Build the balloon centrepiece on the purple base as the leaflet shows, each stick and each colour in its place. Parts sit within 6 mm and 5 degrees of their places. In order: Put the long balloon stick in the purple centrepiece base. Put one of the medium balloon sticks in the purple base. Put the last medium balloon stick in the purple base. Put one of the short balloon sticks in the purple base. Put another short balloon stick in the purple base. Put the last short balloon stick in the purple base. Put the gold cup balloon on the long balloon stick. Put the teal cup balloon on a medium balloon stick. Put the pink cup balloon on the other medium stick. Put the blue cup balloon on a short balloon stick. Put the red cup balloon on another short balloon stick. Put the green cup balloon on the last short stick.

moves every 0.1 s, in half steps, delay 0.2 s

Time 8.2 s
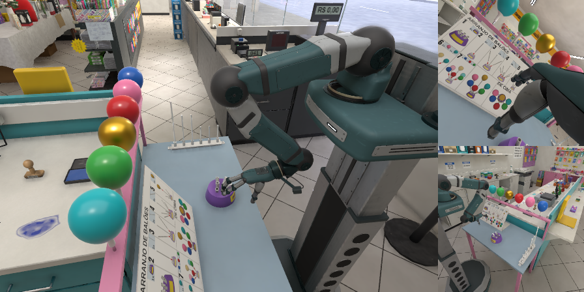C537 R522655382454588490412453491096t515488623i521606624m504606625e509559385

hold
Rm500498500
Ri498500500m500481499
Ri496500500m500456485
Ri495500500m501444462
Ri496500500m502457456
Rm502480467
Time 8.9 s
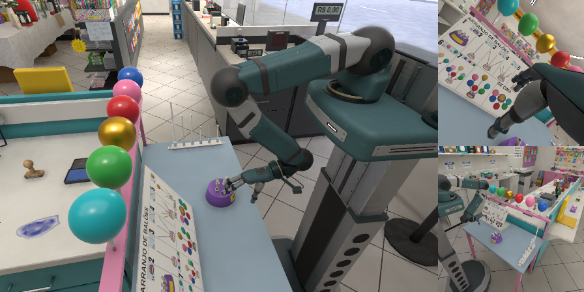C537 R522655382454588490412453491087t515488623i519605624m504575619e509559385

hold
Rm501498493
Rt500501501i500498501m500500495
R494494510500504500500t500511501i500483501
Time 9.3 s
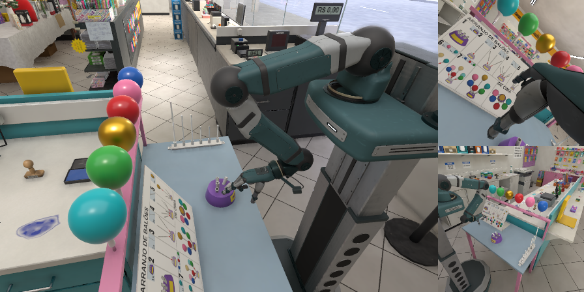C537 R522655382454588490412453491072t515488623i516605624m506543578e509559385

R482486526501512498500t500512501i500484501
R468476546501518498500t500513501i500487500
R454468561501524498500t500509501i500489500
R449462572500528500500i500487500
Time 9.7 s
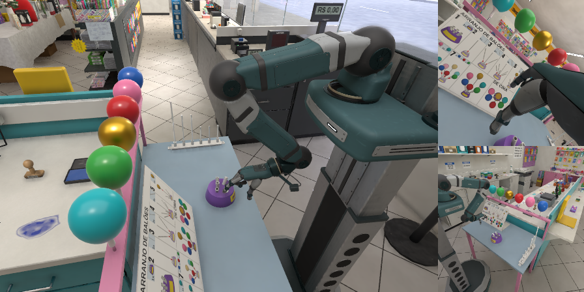C537 R519653386454588493412454496055t515496624i516590625m506544574e508556388

R448458578500528500500t500503498i500487500
R450458579500526500500t500507499i500488500
R451460578500524500500t500510500i500489500
R450460579500522500500t500511500i500495500
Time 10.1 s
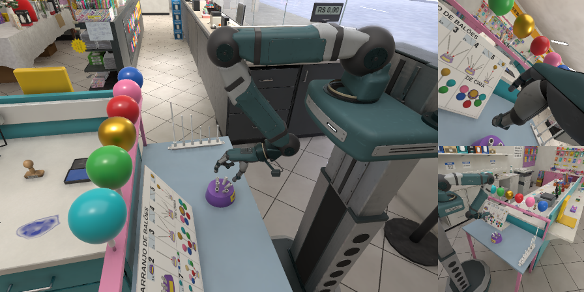C537 R508645402454589502412454514040t515505625i516576625m506544574e506541405

R450458579502520501500t500511500i500496500
R451458580502520501500t500510500
R451458580502518501500t500511500
R451458578502516501500t500503499i500494499
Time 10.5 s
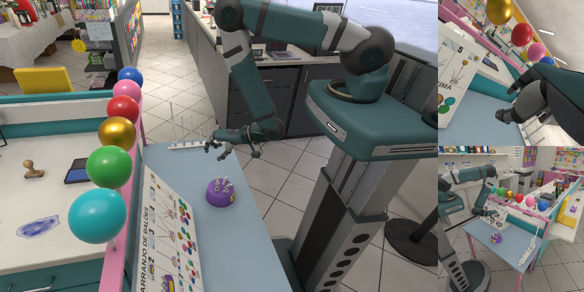C537 R497636419455589510416454528024t515517625i516569626m506544574e510524419

R454460573500514500500t500511497i501487496m500500497
R464468560500512500500t500504499i500496499m500499500
R475476546502508501500t501510498i501494498m500500498
R486486527502504501500t500498501i499505502m500500502
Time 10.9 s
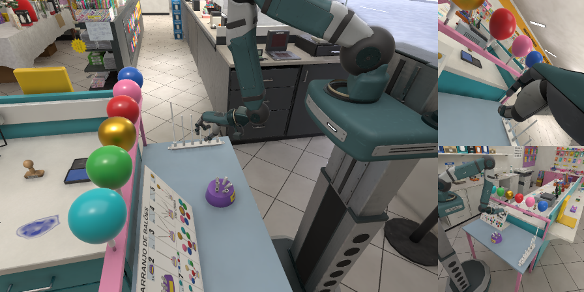C537 R486627436456588515420453537010t515527623i516560623m506544573e517509427

Rt500503500i500499500m500500499
R498500503t499495502i498508502m500500502
Rt499498501i499503501m500500501
Ri499504501
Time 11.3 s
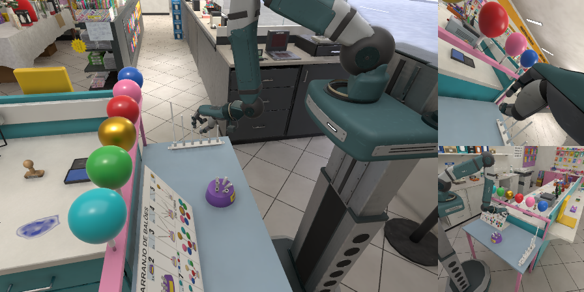C537 R484625440456588517421453539007t516530623i516561624m506543573e520504429

hold
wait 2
R500508500t500501500e500508500
R500524500e500524500
R500538500e500538500
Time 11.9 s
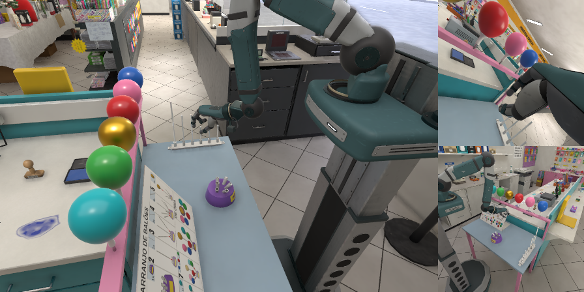C537 R484625440456588517421453539012t515528624i515565625m506543574e520505429

R500548500e497548501
R500550500e496552502
R502546501e499546502
R502542501e500542500
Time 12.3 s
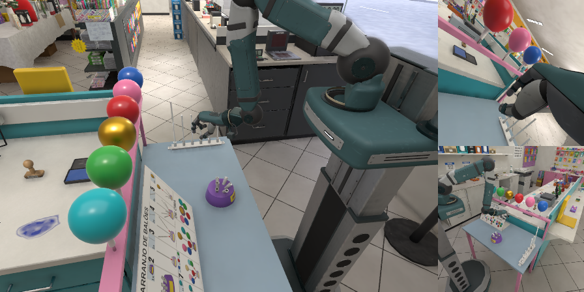C537 R484633440456588517421453539011t515529624i515565625m506543574e520512429

R500542500e500542500
R500540500e500540500
R500540500e500538500
R500538500e500538500
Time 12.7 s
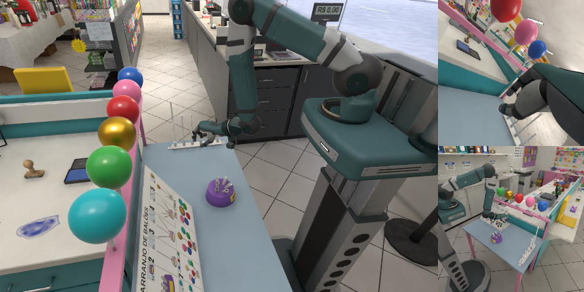C537 R484643441456588517421453539011t515529624i515565625m506543574e519523429

R501532498e503532499
R500518500e507518497
hold
hold
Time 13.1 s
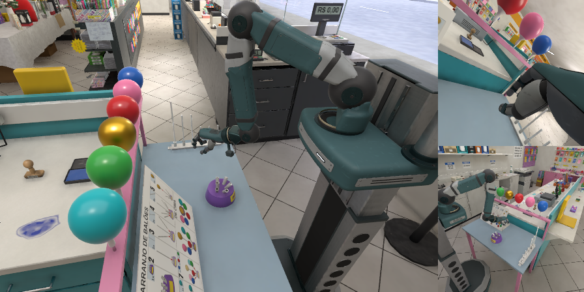C537 R484651440456588517421453539011t515529624i515565625m506543574e519531429

R500500500
hold
hold
R490490520498504496500
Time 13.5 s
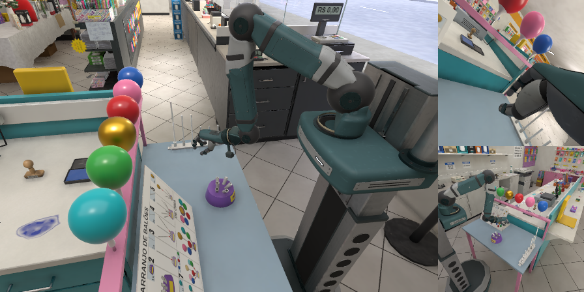C537 R484652440456588517421453539011t515529624i515565625m506543574e520531429

R477476542497506493500
R467464562496510488500
R459456576495510485500
R455450582493510484500
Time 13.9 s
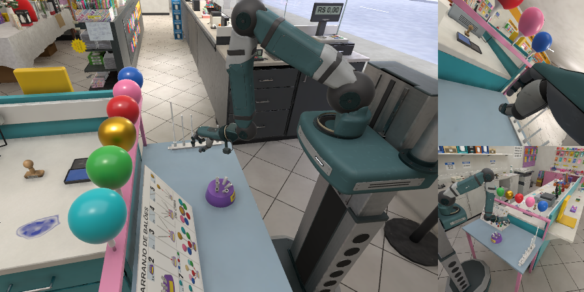C537 R481649445458589517421455542011t515529624i515565625m506543574e523527430

R455450585493510484500
R454450587493510484500
R454450587492510486500
R455450590492510486500
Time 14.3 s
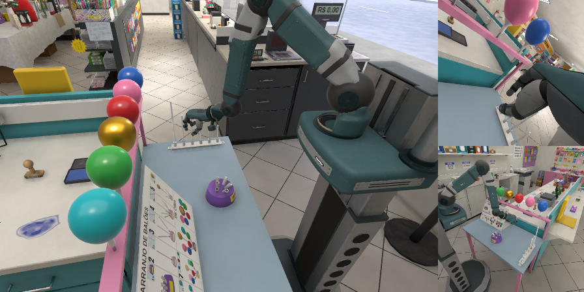C537 R472639462470594515420467550011t515529624i515565625m506543574e533514431

R455452590492508486500
R453452589492506486500
R453456589490506485500
R452458590490506485500
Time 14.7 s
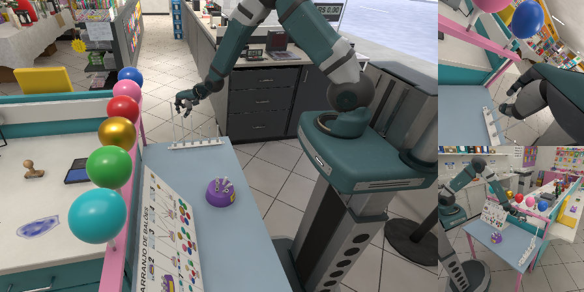C537 R462629481481598511421479557011t515529624i515565625m506543574e538511434

R454464591492506486500
R456478584491506488500
R464492572493504489500
R472510553495502492500
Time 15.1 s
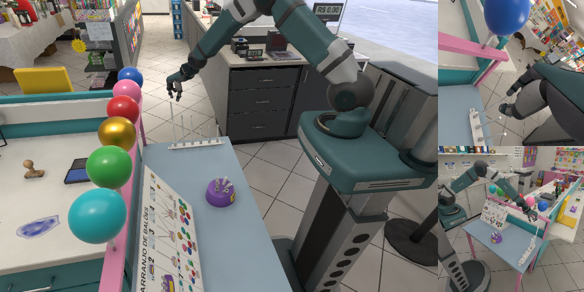C537 R451619502494600503422494562011t515529624i515565625m506543574e535520442

R484526535498502496500
R491536518
R498536508
R499522502
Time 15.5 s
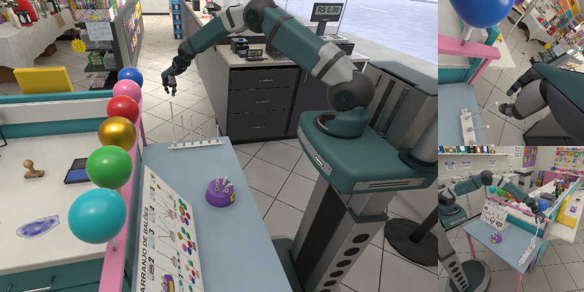C537 R446623512500600499423501564011t515529624i515565625m506543574e531531447

R500508500
hold
hold
R499516497t500501500i500499500
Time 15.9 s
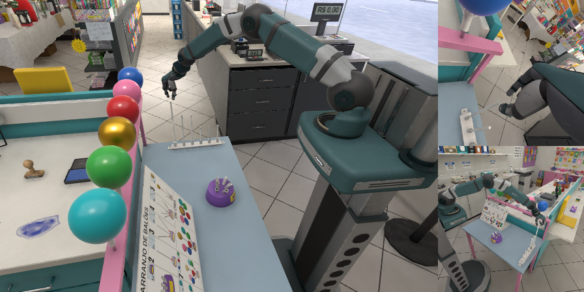C537 R446627513500600500423500564011t515529624i515565625m506543574e531533447

R499532495
R499536497t500504499i500496499m500500498
R501532498t500501500i500499500m499500500
R501520498m500500501
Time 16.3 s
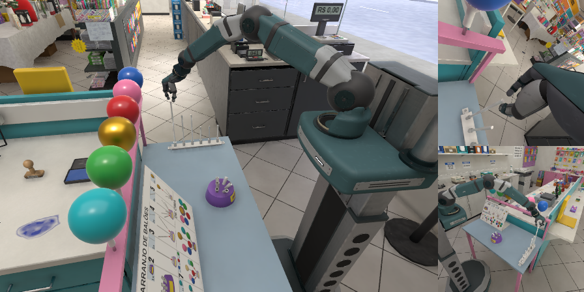C537 R445631512500600500423500564010t515529624i515564625m506543574e530536448

Rm500500501
R500500500
Rt500504500i500495500
hold
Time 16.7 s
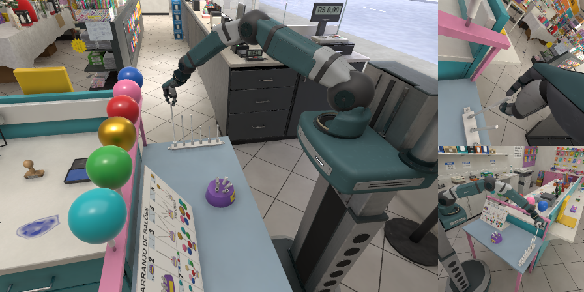C537 R445635512500600500423500564008t515530624i515564625m506543574e529537448

Rt500504500
Rt500504500i501495500
Rt500504500i501495500
Rt500504500i501495500
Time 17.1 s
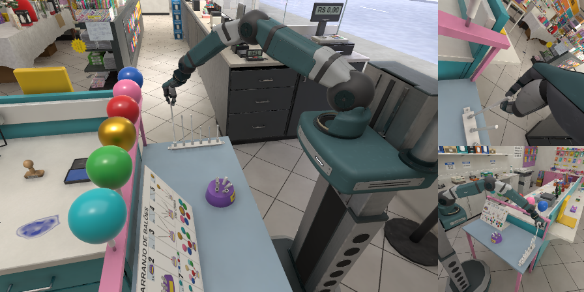C537 R446635512500600500423500564002t515534624i516559625m506543574e529537448

Rt500501500
Rt500503499i500496499m500500499
Ri500496498m500500497
Rt500506498i500495498
Rm500500497
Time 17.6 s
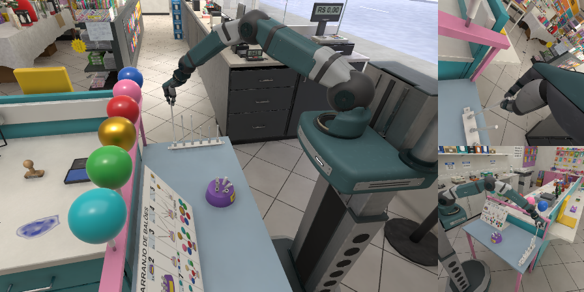C537 R446635512500600500423500564000t515536625i516555626m506543574e529537448

Rm500500497
hold
R500496500
R500480500
R500462500
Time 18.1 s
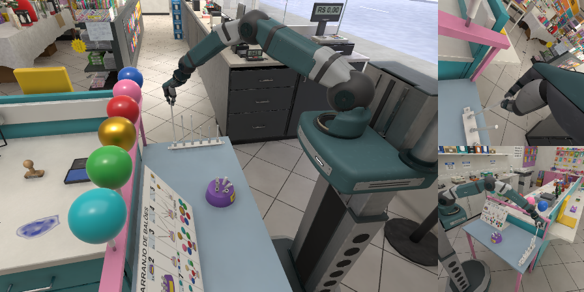C537 R446635512500600500423500564000t515537624i516555626m506544570e529537448

R499450497
R501446491
R505444480499502502500
R514444469497504505500
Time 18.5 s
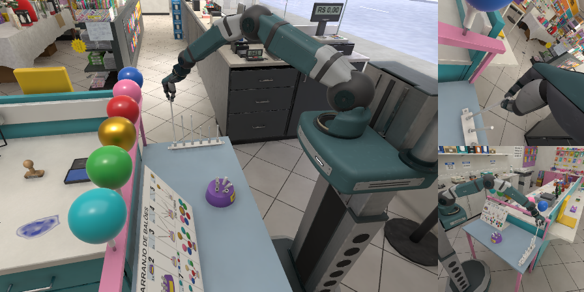C537 R446628512500600500423500564000t515537624i516555626m506544569e530533447

R535448458497504505500
R557454455498504503500
R577460458497504501500
R591468462498504499500
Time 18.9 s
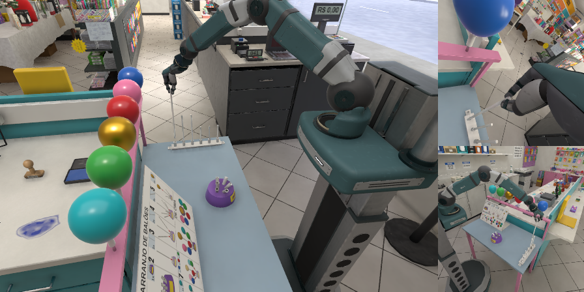C537 R451615504496600499425498566000t515537624i516556626m506544569e538515440

R599474469499504497500
R601478472500506496500
R601480472499506495500
R602482475499506495500
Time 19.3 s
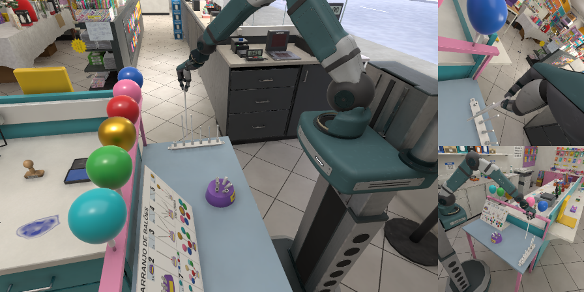C537 R471608496496600499427498569000t515537624i516556626m506544569e551500433

R600482478500506496500
R594484480500506496500
R573488484500504496500
R550492491499504497500
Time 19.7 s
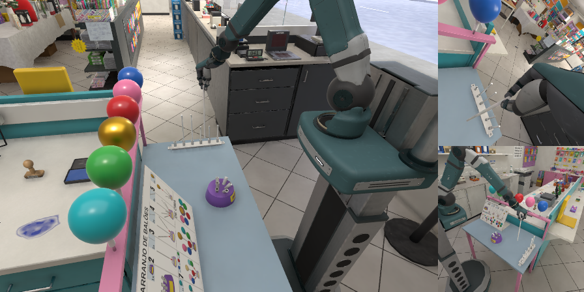C537 R492604490498600500431499572000t515537624i516556626m506544569e563491425

R526496499
Rt501504499i501495499m500500499
R503500502499500497500
hold
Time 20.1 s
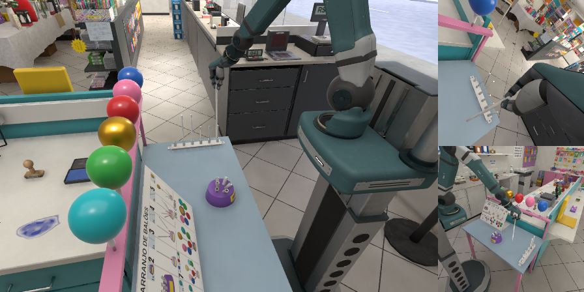C537 R501602488499600500432499574000t515537624i516556626m506544569e567489423

R500500500
hold
R500500500500500500500 B499500504
R500500500 B498500510
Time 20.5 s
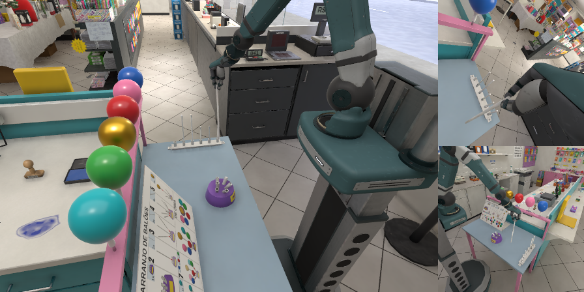C537 R502602488500600500432500574000t515536624i516555626m506544568e567489423

B496500518
B494500525
B492500532
R500500500 B491500539
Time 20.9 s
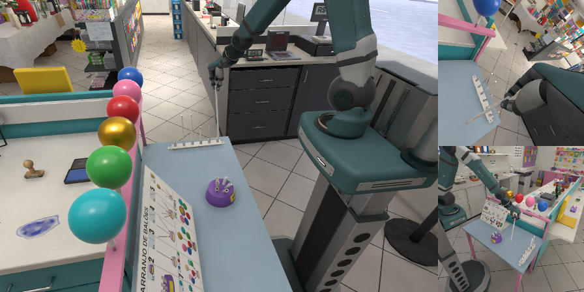C537 R500602485500600500430500572000t515536624i516555626m506544568e567489422

R498500499 B490500545
B488499551
B486499557
R503498499 B485499562
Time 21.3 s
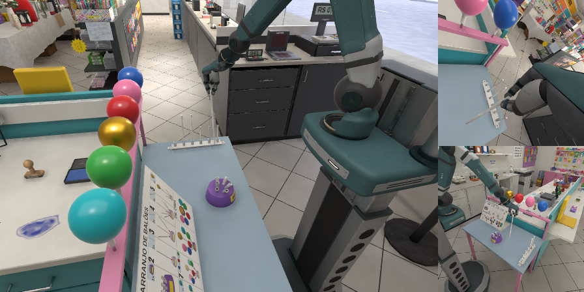C537 R494602473500600500422500563000t515536624i516555626m506544568e569489418

B485499566
B484499571
R498500499 B482499574
B481499577
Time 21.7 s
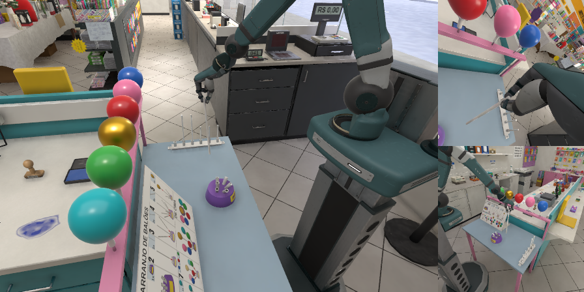C537 R488602449500600500411500545000t515536624i516555626m506544568e573489410

B481499580
B481498583
B481498584
B481498582
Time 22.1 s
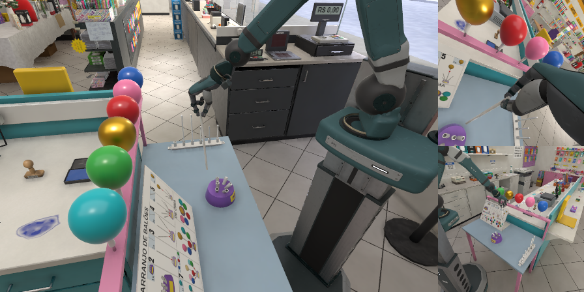C537 R488602422500600500403500523000t515536624i516555626m506544568e580489404

B480498582
R501500498 B480498582
B481498580
B482498578
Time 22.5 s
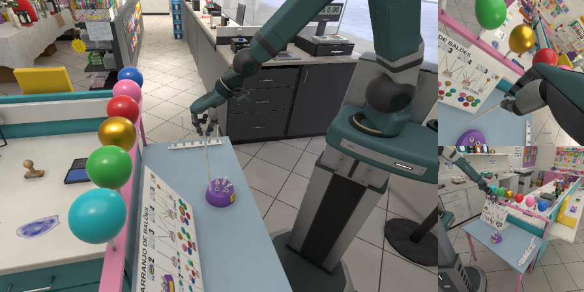C537 R493602396500600500400500500000t515536624i516555626m506544568e585489400

R498500499 B482498575
B483498572
B484499568
B485499563
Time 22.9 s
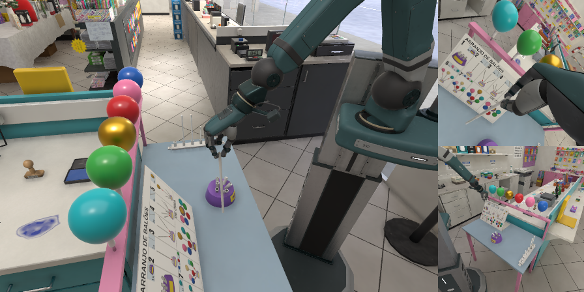C537 R507602368501600500404500473000t515536624i516555626m506544568e596489397

B486499559
R500500500 B487499554
B489499549
B491499542
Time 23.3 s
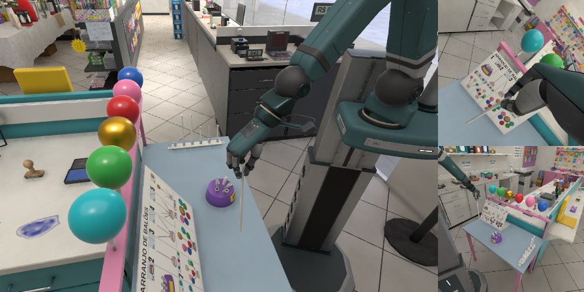C537 R519602353501600500409500458000t515536624i516555626m506544568e601489397

R498500499 B492499536
B493499529
B495499522
R500500500 B497499515
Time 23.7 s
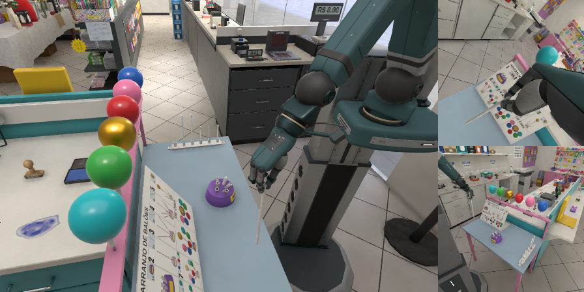C537 R530602343500600500416500446000t515536624i516555626m506544568e606489397

R500502500 B498499508
hold
hold
hold
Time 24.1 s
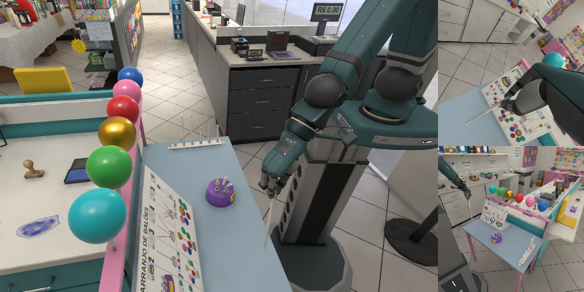C537 R534602340500600500419500442000t515536624i516555626m506544568e607489397

B500500500
B498500494
B494500479
R498500503 B489500460
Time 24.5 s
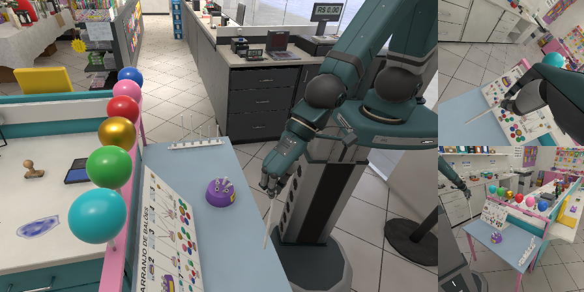C537 R534602340500600500419500442000t515536624i516555626m506544568e607489397

B485501446
B483501441
B485501447
B489501460
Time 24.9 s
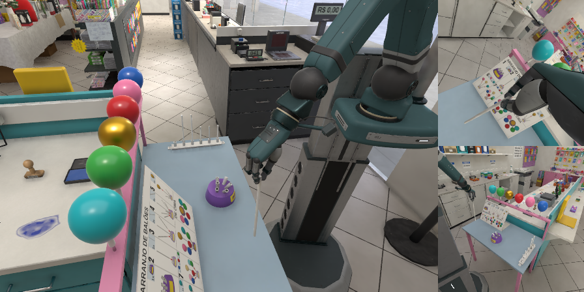C537 R526602355500600500413500450000t515536624i516555626m506544568e604489404

B494500479
hold
R501500498
hold
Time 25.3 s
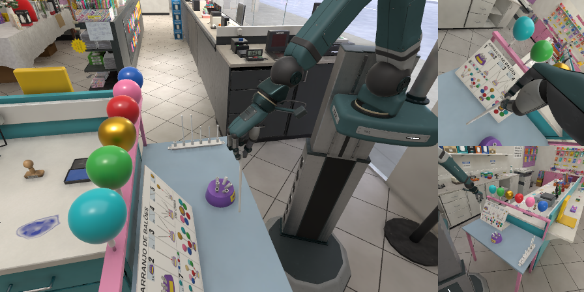C537 R518602374500600500408500461000t515536624i516555626m506544568e601489413

hold
hold
hold
B500500500
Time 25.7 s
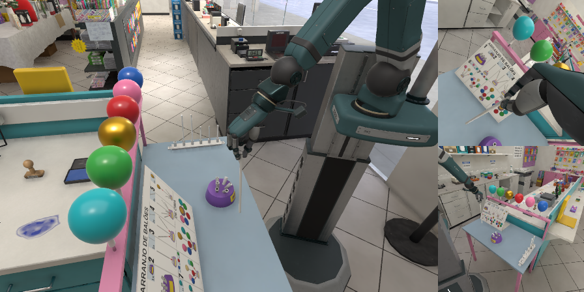C537 R518602373500600500408500461000t515536624i516555626m506544568e601489413

B499500493
B497500479
R499500502 B495500461
B493500447
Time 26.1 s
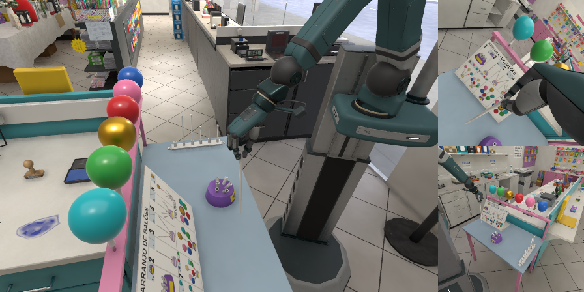C537 R518602374500600500408500461000t515536624i516555626m506544568e601489414

R499500502 B491501437
B490501432
B490501434
B491500440
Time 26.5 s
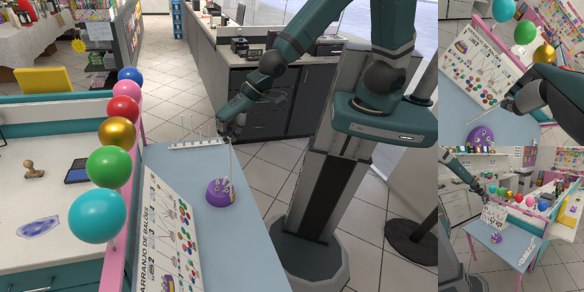C537 R510602395500600500403500475000t515536624i516555626m506544568e598489422

B493500450
B495500464
B497500481
R501500498
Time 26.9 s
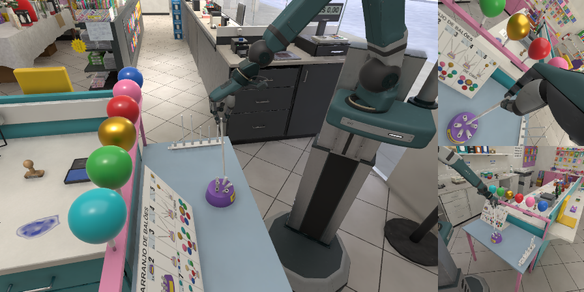C537 R505602422500600500400500493000t515536624i516555626m506544568e597489433

hold
hold
hold
hold
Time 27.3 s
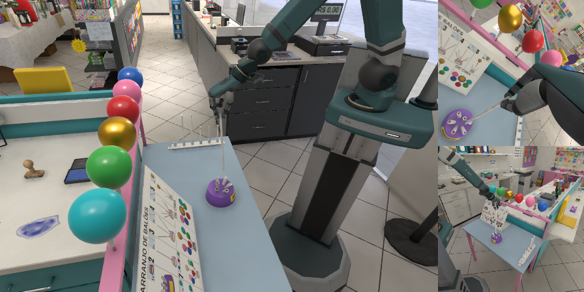C537 R504602427500600500400500497000t515536624i516555626m506544568e597489435

R500502500
R498516496
R496532495
R496546495
